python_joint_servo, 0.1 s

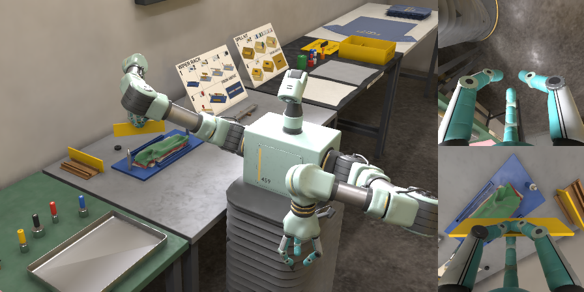R joints 125 30 64 104 25 110 76, 92 -620 1003, 1 0 -100, 31 -95 0, 1, tips 0 -7 145, 5 2 146, -11 6 146. L joints 112 48 -87 116 -112 126 117, 405 221 971, 0 0 -100, 0 100 0, 31, tips 0 23 147, 20 -12 147, -21 -12 146. Torso joints 217. Base. Camera 1319 591 1822, -73 -49 -48, -56 83 0
right.servo_j([2.178, 0.518, 1.109, 1.807, 0.429, 1.918, 1.330])
right.gripper.move(0.001)
right.move_thumb(0.000, -0.007, 0.145)
right.move_index(0.005, 0.002, 0.146)
right.move_middle(-0.011, 0.006, 0.146)
left.servo_j([1.960, 0.836, -1.514, 2.031, -1.956, 2.195, 2.040])
left.gripper.move(0.031)
left.move_thumb(0.000, 0.023, 0.147)
left.move_index(0.020, -0.012, 0.147)
left.move_middle(-0.021, -0.012, 0.146)
torso.move(0.217)
base.move(0.000, 0.000, 0.000)

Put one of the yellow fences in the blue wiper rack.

right.servo_j([2.292, 0.494, 1.040, 1.977, 0.417, 1.740, 1.059])
right.gripper.move(0.022)
right.move_thumb(0.000, 0.014, 0.132)
right.move_index(-0.021, -0.012, 0.123)
right.move_middle(0.016, -0.010, 0.124)
left.gripper.move(0.032)
left.move_middle(-0.021, -0.012, 0.147)
